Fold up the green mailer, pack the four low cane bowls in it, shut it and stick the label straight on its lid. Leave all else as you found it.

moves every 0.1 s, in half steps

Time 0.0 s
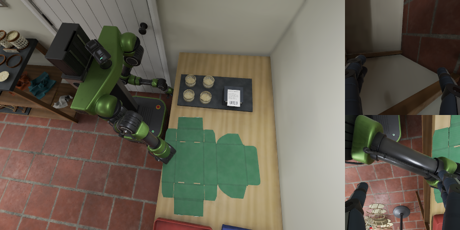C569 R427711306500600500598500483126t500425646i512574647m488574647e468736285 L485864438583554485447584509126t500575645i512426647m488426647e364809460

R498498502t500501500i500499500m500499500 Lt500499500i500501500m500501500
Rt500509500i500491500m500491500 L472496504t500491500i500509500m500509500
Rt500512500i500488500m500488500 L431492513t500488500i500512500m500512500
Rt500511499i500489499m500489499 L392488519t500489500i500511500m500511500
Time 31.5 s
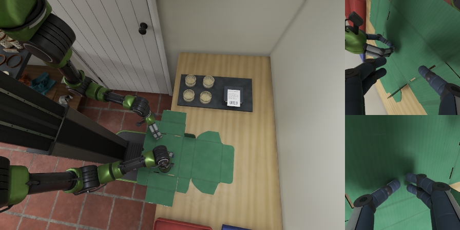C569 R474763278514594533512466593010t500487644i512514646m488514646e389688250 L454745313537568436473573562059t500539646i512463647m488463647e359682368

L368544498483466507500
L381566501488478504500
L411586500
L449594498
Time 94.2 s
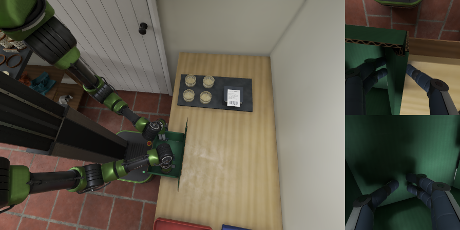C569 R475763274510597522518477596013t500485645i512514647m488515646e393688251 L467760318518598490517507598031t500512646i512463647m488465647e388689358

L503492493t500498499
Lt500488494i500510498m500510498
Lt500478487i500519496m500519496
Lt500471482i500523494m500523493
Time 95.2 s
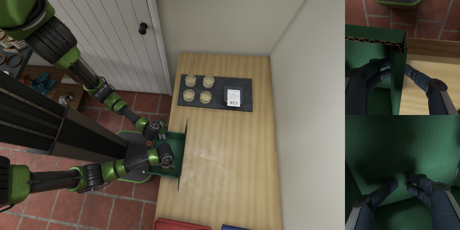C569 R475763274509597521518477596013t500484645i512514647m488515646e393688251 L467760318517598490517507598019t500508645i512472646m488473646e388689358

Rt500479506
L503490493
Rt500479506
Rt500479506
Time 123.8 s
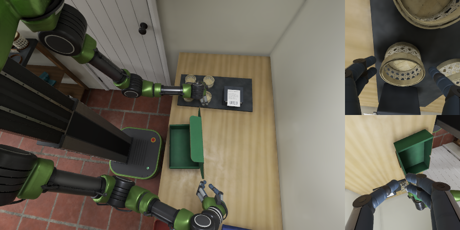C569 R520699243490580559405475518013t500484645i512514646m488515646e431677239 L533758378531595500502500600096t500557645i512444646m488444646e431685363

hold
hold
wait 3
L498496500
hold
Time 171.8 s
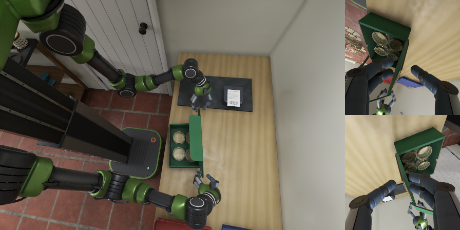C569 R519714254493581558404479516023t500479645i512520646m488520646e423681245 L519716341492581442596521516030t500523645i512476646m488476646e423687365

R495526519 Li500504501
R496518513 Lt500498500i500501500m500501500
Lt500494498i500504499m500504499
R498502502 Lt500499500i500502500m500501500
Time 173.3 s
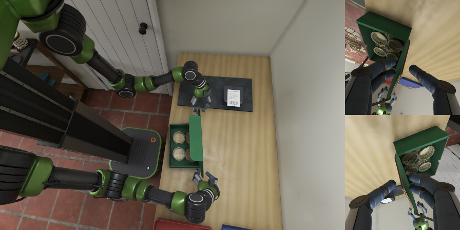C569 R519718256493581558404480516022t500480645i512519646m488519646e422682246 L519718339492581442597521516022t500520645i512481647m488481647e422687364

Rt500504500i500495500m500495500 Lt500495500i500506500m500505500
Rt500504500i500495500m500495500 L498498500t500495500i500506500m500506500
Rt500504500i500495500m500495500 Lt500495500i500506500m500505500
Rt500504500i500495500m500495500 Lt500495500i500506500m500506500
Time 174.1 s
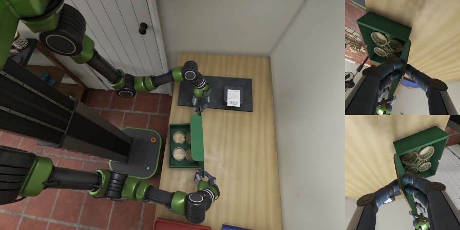C569 R518718256493581558403480516002t500490646i512508647m488510647e422682246 L519718339492581442597521516001t500510646i512494647m488490648e422687364

Rt500505497i500497498m500494497 Lt500480489i500514492m500517491
Rt500515492i500490494m500485493 Lt500474484i500519489m500522488
Rt500524486i500484491m500479490
Rt500525485i500483490m500478489 Lt500476486m500522489
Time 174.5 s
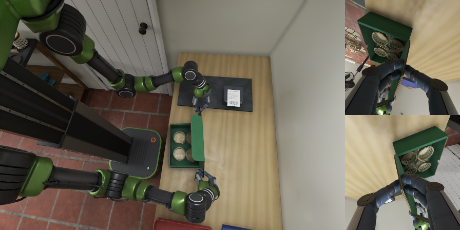C569 R519718256493581558403479516000t500492644i512505645m488509646e422682246 L519718339492581442597521515000t500508644i512496645m488492646e422687364

R494496499500502500500t500523486 L494498501t500477486
R480496501500510500500 L481496497500492500500
R464496506500520500500i500483491 L467496495500480500500
R459496508498532500500 L460496492500466500500
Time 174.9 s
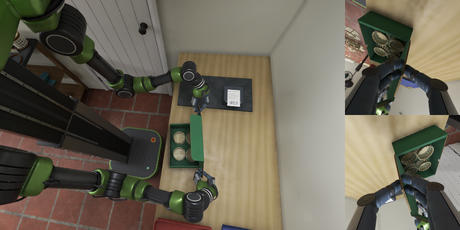C569 R517718256495581558404479521000t500493643i512505645m488508646e419683246 L517718339494581442596521519000t500508644i512496645m488492646e419688364

R461496512498542500500 L464496489500458500500
R470496513498548500500 L470496487502452500500
R476498516500550500500 L475498484502450500500
R480500517500550500500 L479500481502448500500
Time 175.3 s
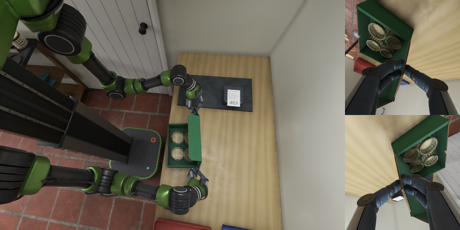C569 R511717257510582557413480544000t500492643i512505645m488508646e408687250 L512717338509582443588521543000t500508644i512496645m488493646e408689363

R481500521500552500500 L481500481500448500500
R481500523498552500500 L482498478500450500500
R481498523498552500500 L482498478500450498500
R481498523498550500500 L482498476502450498500
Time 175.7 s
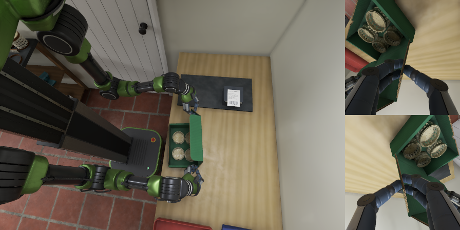C569 R509717260526582551429480568000t500492644i512505645m488507646e399688253 L509717336525582449572520567000t500508644i512496645m488494646e400689363

R481498523500550498500 L482498476502448498500
R481500523501550496500 L482500476499450496500
R480502525501550492500 L480502475499450492500
R478504526502550490500 L478504475498452488500
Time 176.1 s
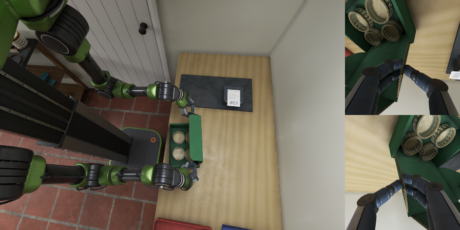C569 R507717262538582542448481583000t500492643i512505645m488507646e392689254 L507717333538582457553519583000t500508644i512495645m488494646e395689365

R474506526502548486500 L476506475498452486500
R474506526502548486500 L476506475498452484500
R474508526501548484500 L476506475498452484500
R476508526503548483500 L476508473497452482500
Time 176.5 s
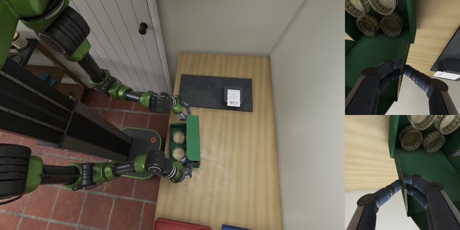C569 R503718266554579530472484595000t500492643i512506645m488507646e384689254 L504718330554578470529516594000t500508644i512495645m488494646e393689368

R476510526505546481500t500522487i500481490m500481490 L474510474495452483500
R473512524506546477500 L474512476495454479500
R471516523506542475500 L470516476492458475500
R464524518507534467500 L465524481493468467500
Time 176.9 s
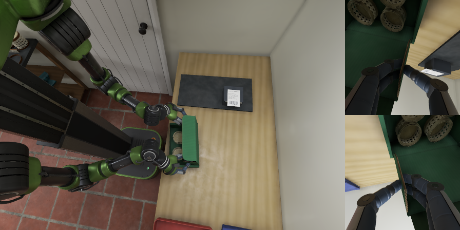C569 R499720270571570513500483598000t500492643i512506645m488507646e379689251 L500720326570570486502517598000t500508644i512495645m488494646e394689370

R459532512506522461500 L459532486494480460500
R455538509503510455500 L454538493497490454500
R454544505500502451500 L455544495498498452500
R458548501498496450500 L457546499502504451500
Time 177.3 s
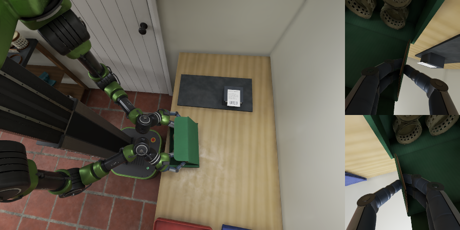C569 R493725271586551506505480598000t500493643i512506645m488507646e370687245 L493725325586550492497520598000t500508644i512495645m488494646e390687377

R461550496494490450500 L462550502506510450500
R465552493490486451500 L464552506511516452500t500477487i500520489m500519489
R469554493489482453500 L469552507513518453500
R472554492487482454500 L473552508515518455500
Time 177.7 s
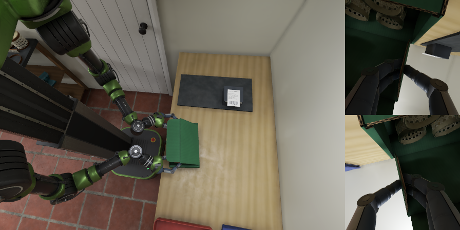C569 R487732270596525510494485599000t500493643i512506645m488507646e364686240 L488733326596525488508515599000t500508644i512495645m488494646e390686384

R474550492485482458500 L477548510514516457500
R483536495489486469500 L485534506511512470500
R490520500 L490518504
hold
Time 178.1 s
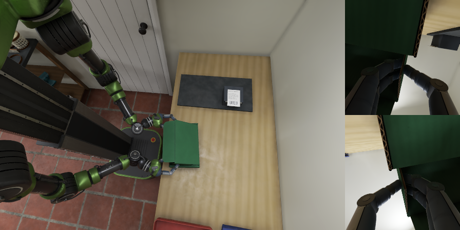C569 R485738269598508517484494598000t500492643i512506645m488507646e364686241 L485739327598508482517506598000t500508644i512495645m488494646e392687383

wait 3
Rt500511494i500490495m500490495
Rt500501500i500499500m500499500
Rt500499500i500501500m500502500
Rt500498500i500503500m500503500 L500498498500500500500
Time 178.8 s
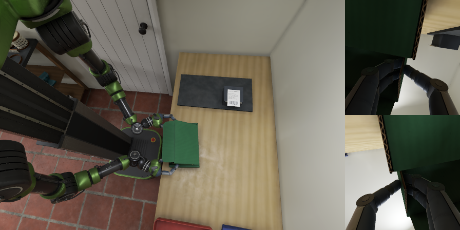C569 R484739269598507517483494598000t500490644i512507646m488508646e364686241 L485739327598507482518506598000t500508644i512495645m488494646e392687383

Rt500497500i500504500m500504500
Rt500494500i500508500m500507500
Rt500492501i500508501m500507501
Rt500492501
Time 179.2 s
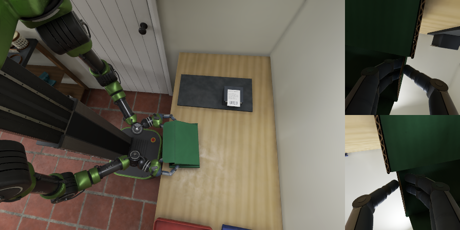C569 R484739269598507517483494598013t500484645i512514646m488514646e364686242 L485739327598507482518506598000t500508644i512495645m488494646e392687382

hold
Rt500500501i500502500m500502500
R490500498t500502500
R471500494
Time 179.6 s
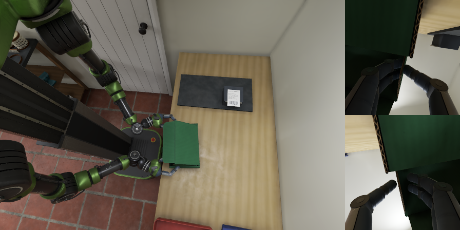C569 R484739269598507517483494598019t500481645i512517646m488517647e364686241 L485739327598507482518506598000t500508644i512495645m488494646e392687382

R454502491
R445500486
R446498480
R453496469
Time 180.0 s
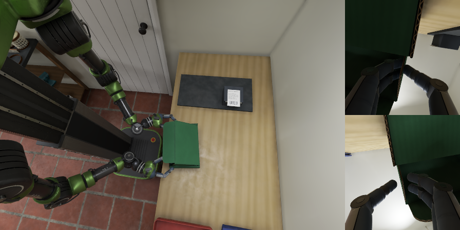C569 R475739267598507517483494598019t500481645i512517646m488517647e360684237 L485739327598507482518506598000t500508644i512495645m488494646e392687382

R469490454501498508500
R490482437504496524500
R507476428506494538500
R529472441509492543500
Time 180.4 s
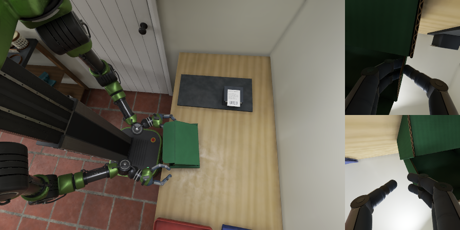C569 R473737256596521519482489598019t500481645i512517646m488517647e348680240 L485739327598507482518506598000t500508644i512495645m488494646e392687383

R553470463508490541500
R576468484508490539500
R589468502508488541500 Lt500478488i500521488m500520489
R596468517509488547500
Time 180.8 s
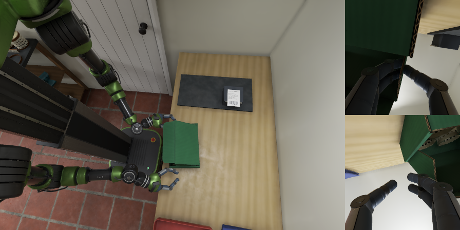C569 R486733253588541525482480596019t500481645i512517646m488517647e349682252 L485739327598507482518506598000t500508644i512495645m488494646e392687382

R599468537510486553500
R602468557511484559500
R591470579514482563500
R569476603514482565500
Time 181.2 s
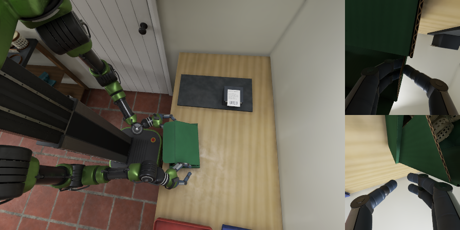C569 R500729260572561534483469593019t500481645i512517646m488517647e371688253 L485739327598507482518506598000t500508644i512495645m488494646e392687382

R543486619515482567500
R528490627512484565500
R520496630512484565500
R517500631512486565500
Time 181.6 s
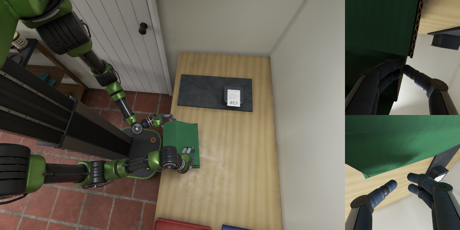C569 R507727283538580546489454588019t500481645i512517646m488517647e397689256 L485739327598507482518506598000t500508644i512495645m488494646e392687383

R510504630512486565500
R504508629512486565500
R497512610511486555500
R487518571508492535500
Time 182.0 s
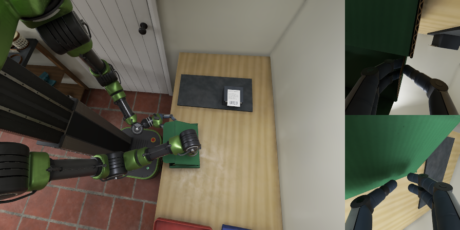C569 R507729304505584554500446584019t500481645i512517646m488517647e420682264 L485739327598507482518506598000t500508644i512495645m488493646e392687383

R481520531503496518500
R479520507
R484514499
hold
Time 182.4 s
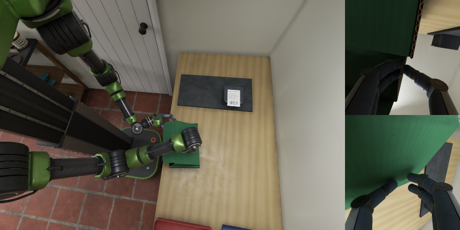C569 R505732306501584554501446584018t500482645i512517646m488517647e422681265 L485739327598507482518506598000t500508644i512495645m488494646e392687383

hold
Rt500499501
Rt500498501
hold
Rt500497502 Lt500482491i500517491m500517491
Lt500493497i500507497m500507497
Lt500501500i500499500m500499500
Rt500496501 Lt500502500i500498500m500498500
Rt500496501 Lt500503500i500497500m500497500
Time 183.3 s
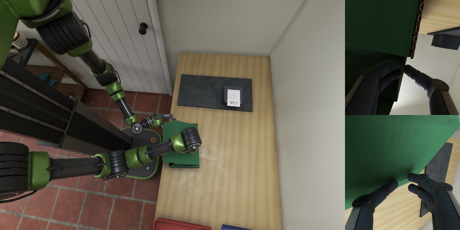C569 R505732306501584554501446584017t500483645i512517646m488517647e422681265 L485739327598507482518506598001t500510644i512493646m488492646e392687383

Lt500503500i500496500m500496500
Lt500508500i500491500m500492500
Rt500495501 Lt500507501i500492501
Rt500495502 Lt500504501i500494501
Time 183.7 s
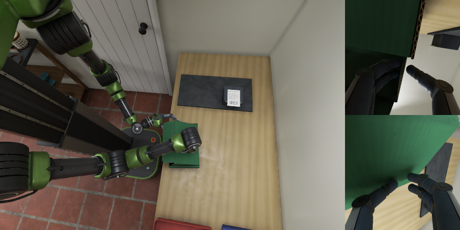C569 R505732306501584554501446584017t500483645i512517646m488517647e422681265 L485739327598507482518506598014t500517644i512486646m488485646e392687383

hold
L496498501i500498500
L483500505
Rt500495501 L465500512
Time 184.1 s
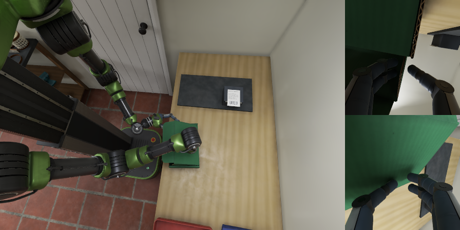C569 R504732306501584554501446584018t500482646i512517646m488517647e422681265 L484739327598507482518506598018t500518645i512483646m488483646e392687383

L452502516
L446500519
R496504499 L451496524
Rt500495501 L455492535500502500500
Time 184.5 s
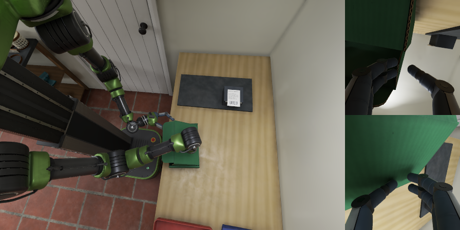C569 R504732306501584554501446584018t500482645i512517646m488517647e422681265 L476739330598507482518506598018t500518645i512483646m488483646e393685389

R494506499 L454474554499508508500
R494508499 L445456565497514517500
R492508499t500494502 L436438532496520525500
R492508499 L434432480494524527500
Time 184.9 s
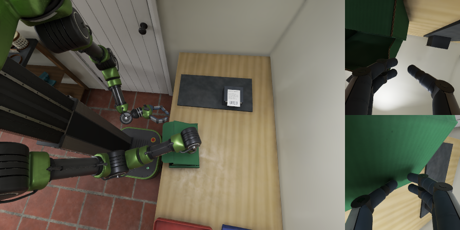C569 R504733306501584554501446584018t500482645i512517646m488517647e422682265 L468734339596514475523508597018t500518645i512483646m488483646e391678406

R491508497 L444440430496526529500
R491510495 L460454403496524529500
R493508495t500496501 L482470385496524529500
L499482377496524529500
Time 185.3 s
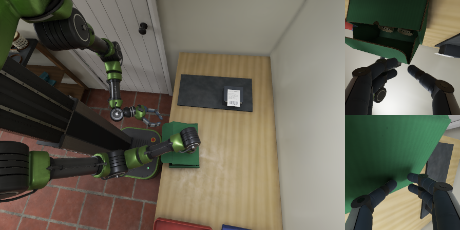C569 R503734306501584554501446584019t500481646i512517646m488517647e421682265 L461726328589528464533515593018t500518645i512483646m488483646e399676411

L512490373494526529500
L517496376496524529500
Rt500496501 L518508408497518521500
L518524449
